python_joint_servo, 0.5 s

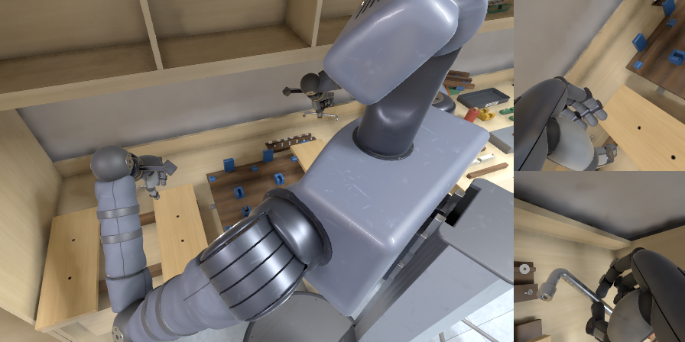R joints 80 66 -106 90 -133 85 -87, 481 -534 920, -29 -16 -94, 45 -89 1, 0, tips 18 35 107, 20 55 108, 6 45 63, -10 43 56, -22 42 51. L joints 26 29 -11 119 53 -97 -9, 485 185 1031, 0 0 -100, -71 71 0, 31, tips 15 -24 125, 21 -70 125, 4 -70 125, -12 -70 122, -27 -72 109. Torso joints 773. Base. Camera -57 337 1624, 50 -47 -72, -68 -73 1
right.servo_j([1.399, 1.153, -1.858, 1.574, -2.314, 1.481, -1.518])
right.gripper.move(0.000)
right.move_thumb(0.018, 0.035, 0.107)
right.move_index(0.020, 0.055, 0.108)
right.move_middle(0.006, 0.045, 0.063)
right.move_ring(-0.010, 0.043, 0.056)
right.move_little(-0.022, 0.042, 0.051)
left.servo_j([0.458, 0.505, -0.190, 2.085, 0.921, -1.701, -0.164])
left.gripper.move(0.031)
left.move_thumb(0.015, -0.024, 0.125)
left.move_index(0.021, -0.070, 0.125)
left.move_middle(0.004, -0.070, 0.125)
left.move_ring(-0.012, -0.070, 0.122)
left.move_little(-0.027, -0.072, 0.109)
torso.move(0.773)
base.move(0.000, 0.000, 0.000)

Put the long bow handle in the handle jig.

right.servo_j([1.333, 0.959, -1.804, 1.683, -2.050, 1.835, -0.935])
right.move_thumb(0.019, 0.045, 0.101)
right.move_index(0.021, 0.047, 0.103)
right.move_ring(-0.011, 0.043, 0.055)
right.move_little(-0.021, 0.042, 0.051)
left.servo_j([0.456, 0.505, -0.190, 2.086, 0.921, -1.699, -0.164])
left.move_little(-0.027, -0.071, 0.109)
